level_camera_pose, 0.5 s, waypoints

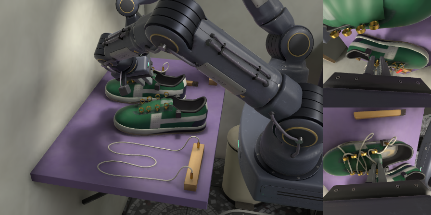R -44 543 1061, 25 96 -14, 93 -28 -26, 5. L -50 553 1024, 38 73 57, -92 28 26, 13. Base. Camera 645, 0 54 84, 100 0 0
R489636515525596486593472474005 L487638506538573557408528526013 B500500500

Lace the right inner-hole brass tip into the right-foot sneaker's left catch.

R489636515525596486593472474020 L487638506537573557407527525000
